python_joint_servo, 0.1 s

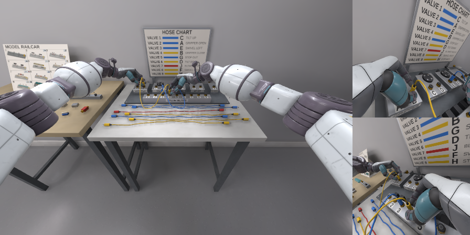R joints 115 29 -81 66 120 -45 16, 932 33 919, -32 70 -64, 92 38 -4, 9, tips 21 37 153, 23 79 155, 9 54 93. L joints 116 32 -77 38 129 -54 -7, 1048 239 921, -9 -72 -69, -98 17 -5, 5, tips 23 -40 151, 26 -75 154, 9 -56 78. Torso joints 311. Base. Head 0 40. Camera 255 0 1271, 77 0 -64, 0 -100 0
right.servo_j([2.015, 0.506, -1.420, 1.156, 2.101, -0.786, 0.281])
right.gripper.move(0.009)
right.move_thumb(0.021, 0.037, 0.153)
right.move_index(0.023, 0.079, 0.155)
right.move_middle(0.009, 0.054, 0.093)
left.servo_j([2.032, 0.559, -1.348, 0.662, 2.258, -0.947, -0.122])
left.gripper.move(0.005)
left.move_thumb(0.023, -0.040, 0.151)
left.move_index(0.026, -0.075, 0.154)
left.move_middle(0.009, -0.056, 0.078)
torso.move(0.311)
base.move(0.000, 0.000, 0.000)
head.move(-0.001, 0.698)

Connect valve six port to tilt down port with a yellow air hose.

right.servo_j([2.026, 0.512, -1.404, 1.140, 2.108, -0.816, 0.273])
left.servo_j([2.046, 0.564, -1.341, 0.652, 2.253, -0.968, -0.119])
left.move_middle(0.009, -0.055, 0.079)
